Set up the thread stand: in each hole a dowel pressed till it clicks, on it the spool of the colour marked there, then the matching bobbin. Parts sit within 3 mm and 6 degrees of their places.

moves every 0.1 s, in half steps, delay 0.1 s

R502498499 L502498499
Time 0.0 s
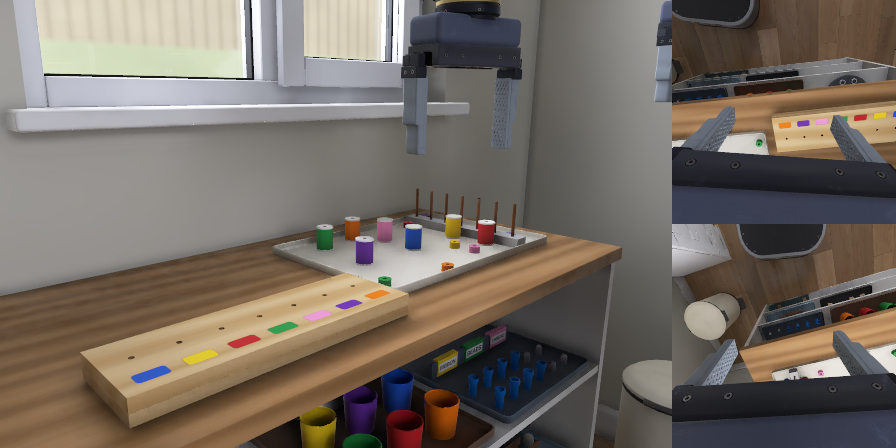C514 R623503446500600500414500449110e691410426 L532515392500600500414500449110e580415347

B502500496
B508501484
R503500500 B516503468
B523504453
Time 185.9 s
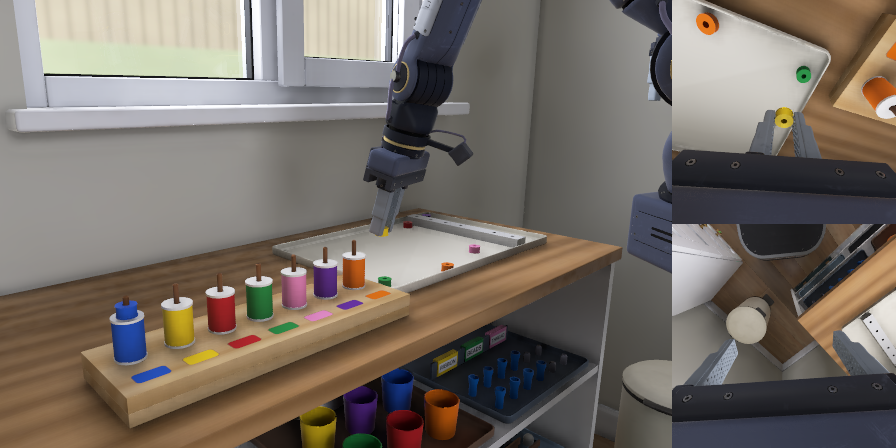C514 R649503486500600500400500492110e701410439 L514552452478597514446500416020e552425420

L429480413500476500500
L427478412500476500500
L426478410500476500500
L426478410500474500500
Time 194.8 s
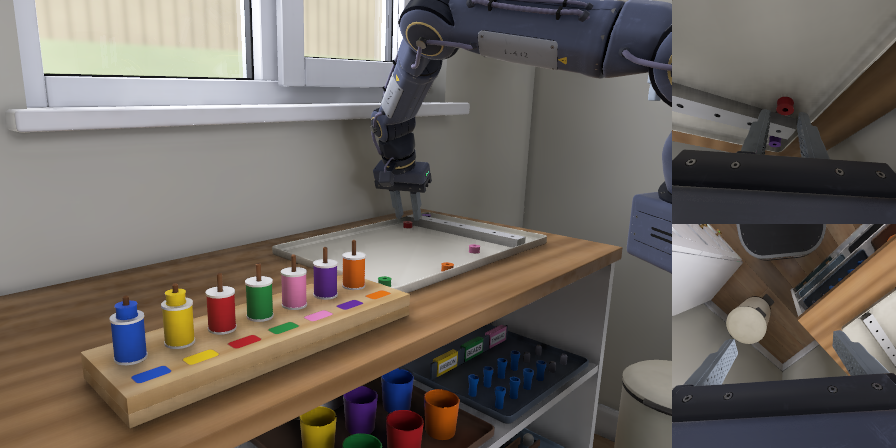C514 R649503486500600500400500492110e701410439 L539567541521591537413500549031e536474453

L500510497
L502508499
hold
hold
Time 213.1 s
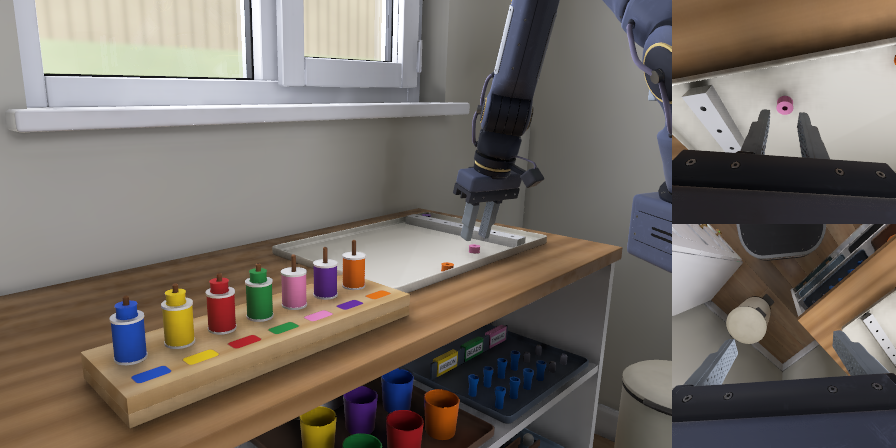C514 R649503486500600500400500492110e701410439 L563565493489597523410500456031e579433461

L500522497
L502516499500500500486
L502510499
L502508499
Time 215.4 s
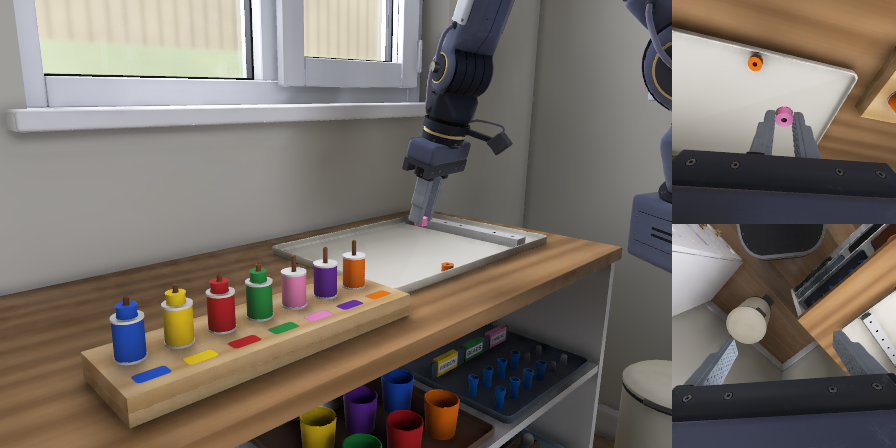C514 R649503486500600500400500492110e701410439 L530549457480597516437500422019e561420425

L424476417498472501500
L421476414498470501500
L422476415500470500500
L423476412501470502500
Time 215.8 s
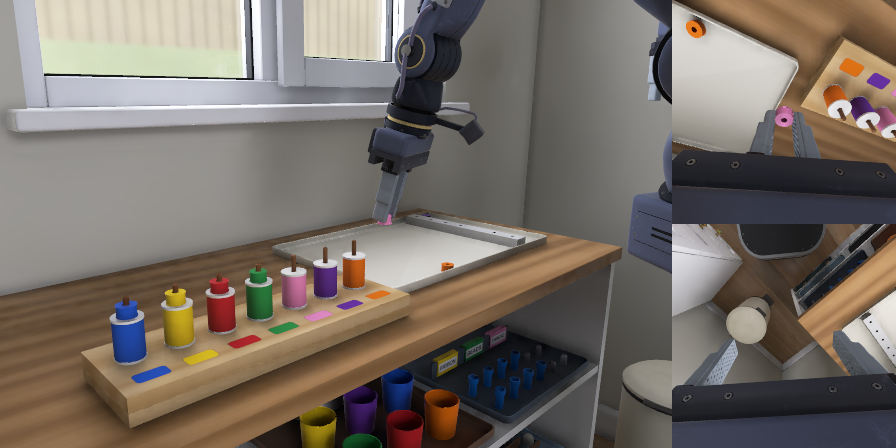C514 R649503486500600500400500492110e701410439 L514544440477597511455500411019e559419413

L424476414501470502500
L428478416500470500500
L433482420500472500500
L441488427498474501500
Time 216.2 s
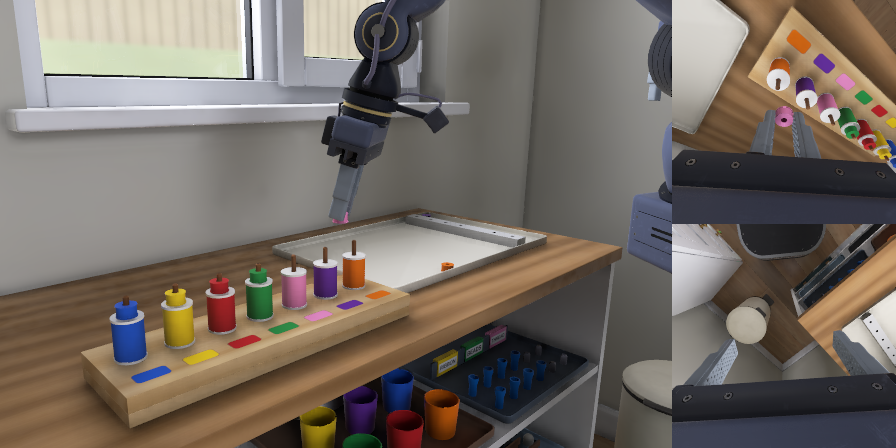C514 R649503486500600500400500492110e701410439 L498540423475597507475501403019e557419406

L453494440498478501500
L464502457498486501500
L477508475500492500500
L485508486
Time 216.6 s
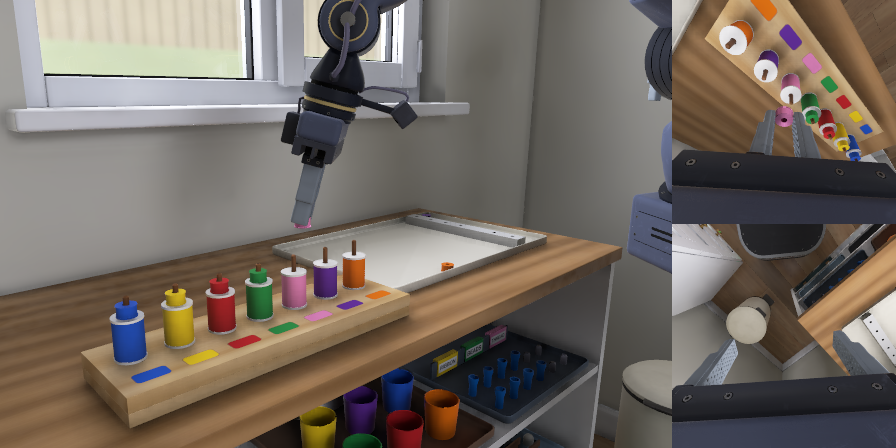C514 R649503486500600500400500492110e701410439 L487539410475597503490500400019e553422405

L494506495
L499502498
hold
hold
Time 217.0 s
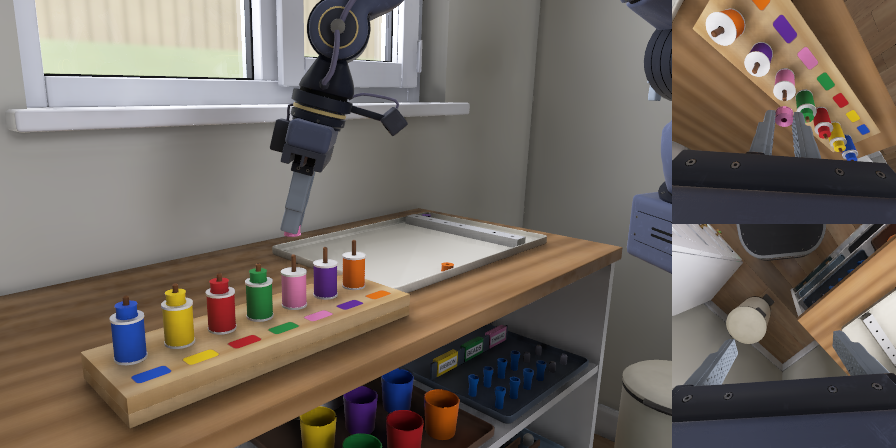C514 R649503486500600500400500492110e701410439 L485540409475597502492500400019e551424405

L502514499
L503530498
L503532498
L502520499
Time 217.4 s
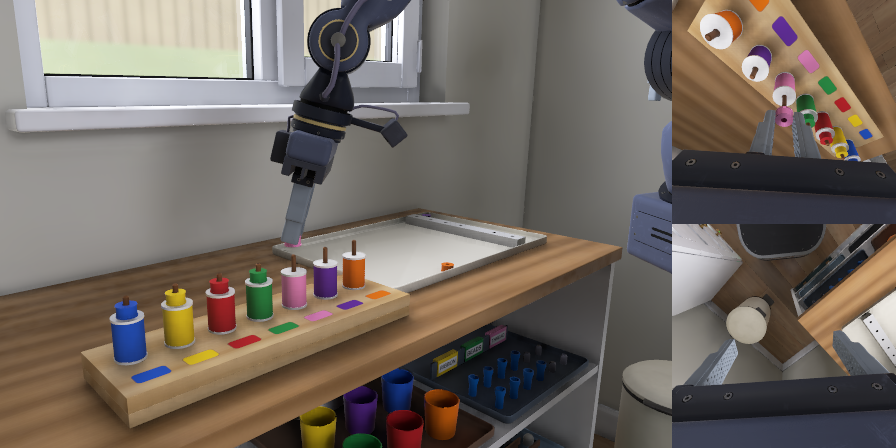C514 R649503486500600500400500492110e701410439 L485545409475597502492500400019e549425405

L503518500
L502518499
L502522499
L502520499
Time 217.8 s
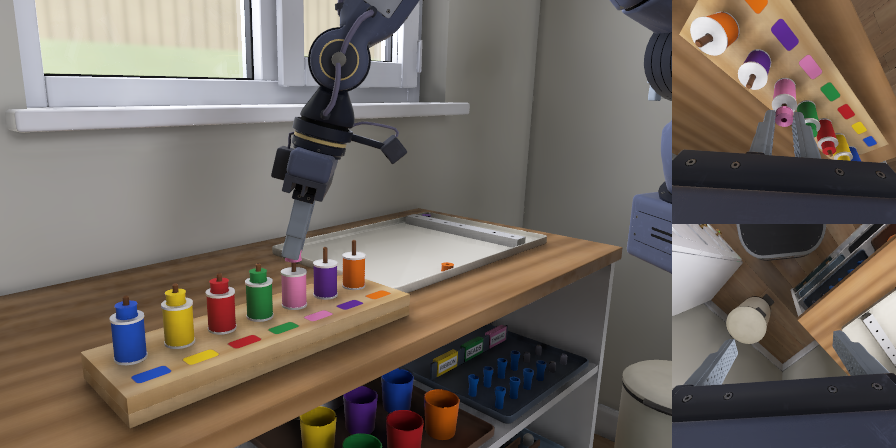C514 R649503486500600500400500492110e701410439 L485549409475597502492500400019e546428405

L502516499
L502508499
L502502499
hold
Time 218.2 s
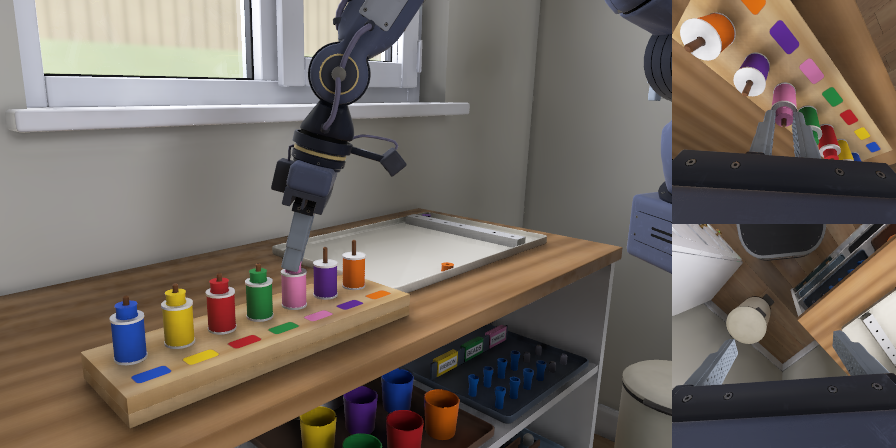C514 R649503486500600500400500492110e701410439 L485552409475597502492500400019e543430405

hold
hold
L502500499500498500512
hold
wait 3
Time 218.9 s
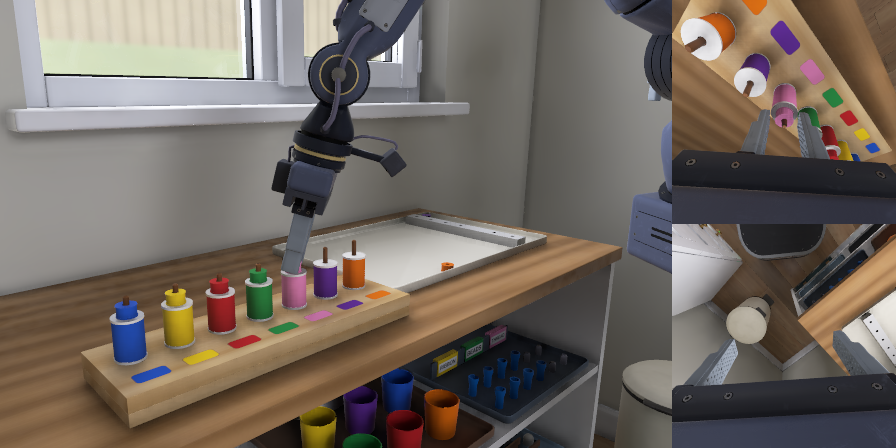C514 R649503486500600500400500492110e701410439 L485552409475597502493500400031e543430406

hold
L503474498e514486488
L507450500501502502500e531470488
L527434510501512502500e550456491
L553438526500522500500e560452494
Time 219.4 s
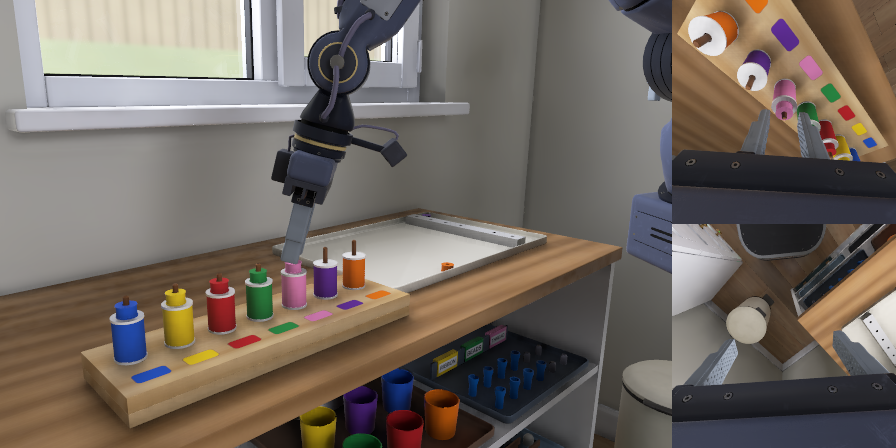C514 R649503486500600500400500492110e701410439 L485548409474597502492500400031e546427404

L576466541500530500500
L592496553500536500500
L596522559500538500500
L594530563500536500500
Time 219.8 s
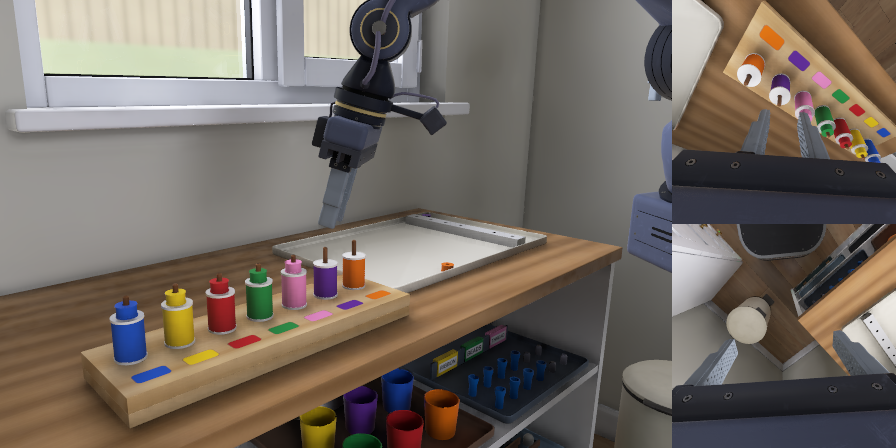C514 R649503486500600500400500492110e701410439 L499540417475597507472500404031e557419404

L593534569500534500500
L589534569502532499500
L583532571502530499500
L575530571500528500500
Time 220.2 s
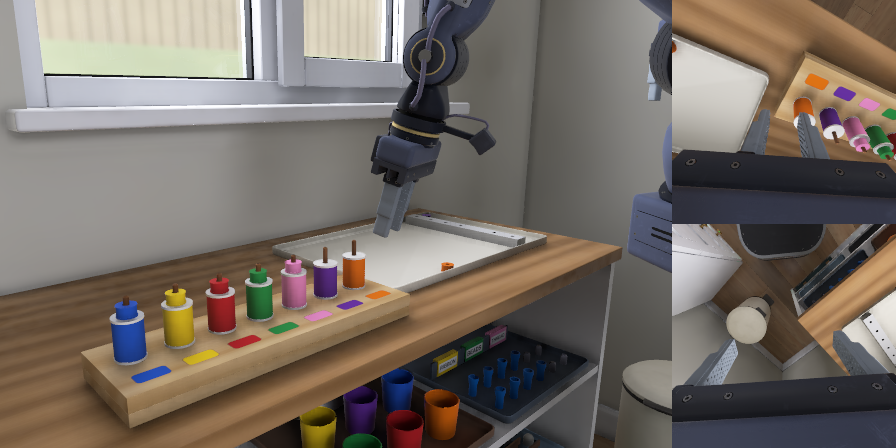C514 R649503486500600500400500492110e701410439 L518548431477597513449500414031e558419408

L573530575500526500500
L572532581500524500500
L568532579500522500500
L563534575500520500500
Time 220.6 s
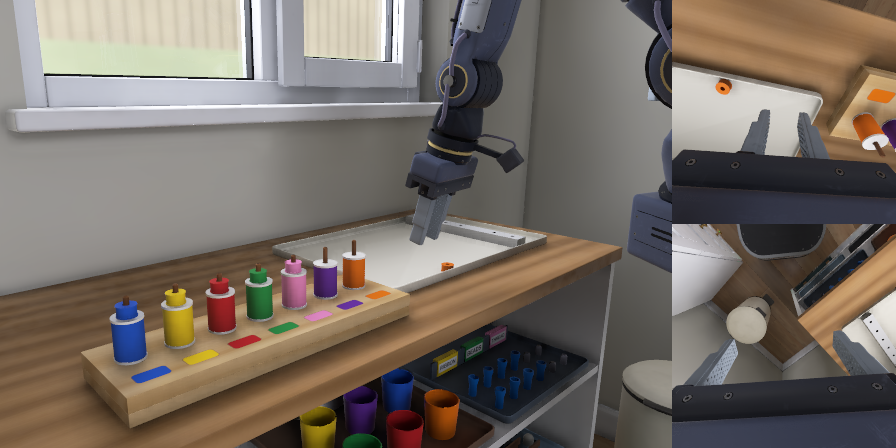C514 R649503486500600500400500492110e701410439 L535555450481597517432500426031e560423431

L551534562500516500500
L540532550502512499500
L524526534502508499500
L511520522
